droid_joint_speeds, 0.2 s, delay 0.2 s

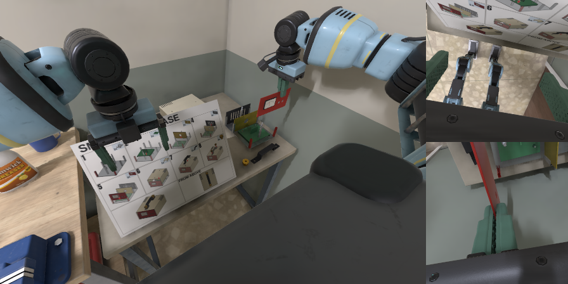R joints 125 66 -108 78 87 -96 -80, 488 -555 249, 0 -20 -98, 100 0 -1, 2. L joints 110 7 -81 88 96 -100 82, 431 -31 267, 0 0 -100, 0 -100 0, 110. Torso joints 490. Base. Camera 120 -42 566, 61 -36 -70, -51 -86 0

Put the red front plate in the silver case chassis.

[-0.38, 0.00, -0.02, 0.00, -0.07, 0.39, 0.07, 1.00, 0.00, 0.00, 0.00, 0.00, 0.00, 0.00, 0.00, 0.00, 0.000, 0.000, 0.000, 0.00]
